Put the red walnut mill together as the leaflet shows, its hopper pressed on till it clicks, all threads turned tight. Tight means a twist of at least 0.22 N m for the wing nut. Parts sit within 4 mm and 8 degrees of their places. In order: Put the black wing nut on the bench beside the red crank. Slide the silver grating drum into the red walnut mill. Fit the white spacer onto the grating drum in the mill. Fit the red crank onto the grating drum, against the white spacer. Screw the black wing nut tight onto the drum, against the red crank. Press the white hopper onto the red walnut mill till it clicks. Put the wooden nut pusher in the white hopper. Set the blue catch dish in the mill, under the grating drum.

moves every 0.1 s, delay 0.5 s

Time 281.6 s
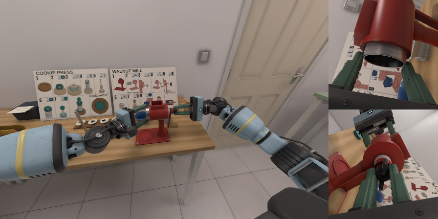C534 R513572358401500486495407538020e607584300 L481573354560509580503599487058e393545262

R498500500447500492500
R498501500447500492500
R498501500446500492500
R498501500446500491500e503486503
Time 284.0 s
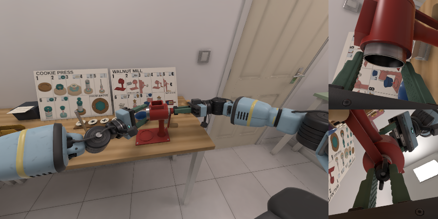C534 R513571358401500487512462408020e613556305 L481573354560509580502599487058e393545262

R499502499500500500529
hold
hold
hold
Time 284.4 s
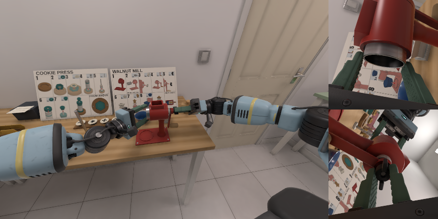C534 R513571358401501487509430429020e612553305 L481573354560509580502599487058e393545262

R501500501504499500500
R501501501522499503500
R501501501541500506500
R501501500550500508500
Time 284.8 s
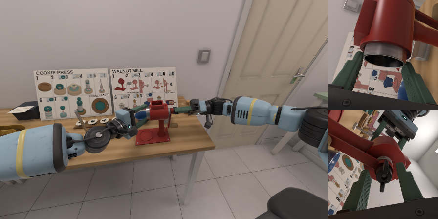C534 R513572357401500487509430429047e613553305 L481573354560509580503599487058e393545262

R501500500552500509500
R501500500552500509500e502507498
R501500501552500508500
R501500501553500508500
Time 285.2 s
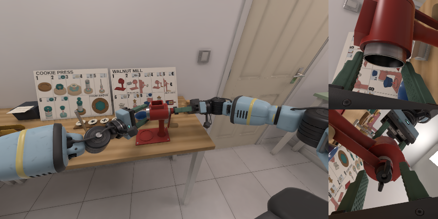C534 R513572358401501486511447416049e612553306 L481573354560509580503599487058e393545262

R501501501553500509500
R501500500552500509500
R501500500552500508500
R501500501552500508500e500508498
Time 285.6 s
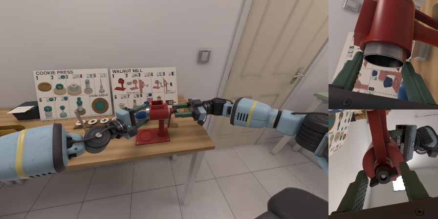C534 R513572357401501487513522403049e613558305 L481573354560509580503599487058e393545262

R500500501552500509500
R500499500552500509500
R501500500552500508500
R501499500553500508500
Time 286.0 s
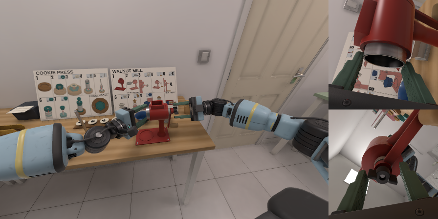C534 R513572358401500488507585448049e613562304 L481573354560509580503599487058e393545262

R501500500553500509500e498509499
R501500500552500509500
R501500501552500508500
R501500500552500508500
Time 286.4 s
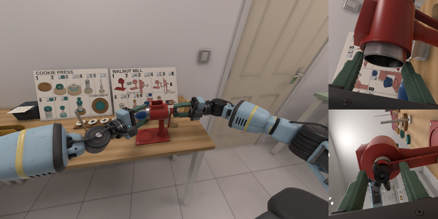C534 R513572358401500488496595532049e613568303 L481573354560509580503599487058e393545262

R501500500552500509500
R501500500553500509500e496510499
R500500500553500508500
R500499500552500508500
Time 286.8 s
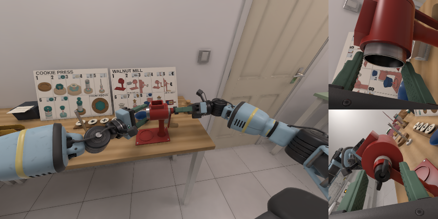C534 R513572358401499487488544589049e612572302 L481573354560509580503599487058e393545262

R501500500552500508500
R501500500552500508500
R501500499552500508500e495510498
R501500500552499508500
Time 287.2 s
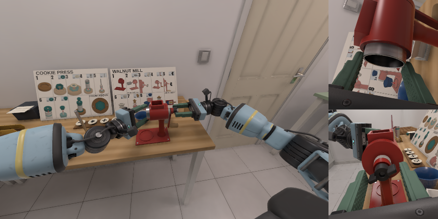C534 R513571358401499486488467593049e610577301 L481573354560509580503599487058e393545262

R501500500549500508500
R500501500531500505500
hold
R501500500502500500500
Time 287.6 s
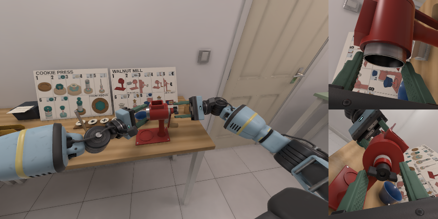C534 R514571358401500486493415552049e608582300 L481573354560509580503599487058e393545262

R501500500
hold
R501500501499500500460
R501500500499500500460
